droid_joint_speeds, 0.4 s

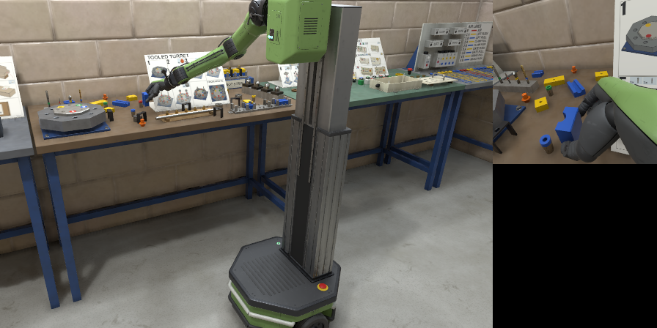R joints -15 59 66 -23 133, 423 -688 944, 69 -2 -73, 3 -100 6, 21, tips 15 22 124, 15 71 125, 6 45 63, -10 43 55. Torso joints 838. Base. Camera 909 1245 1472, -44 -80 -41, -88 47 3

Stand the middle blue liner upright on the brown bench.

[0.04, -0.06, -0.07, 0.06, 0.07, 0.94, 0.003, -0.001, 0.000, 0.000, 0.000, 0.000, 0.000, 0.000, 0.000, 0.000, 0.000, 0.000, 0.000, 0.000, 0.000, 0.000]
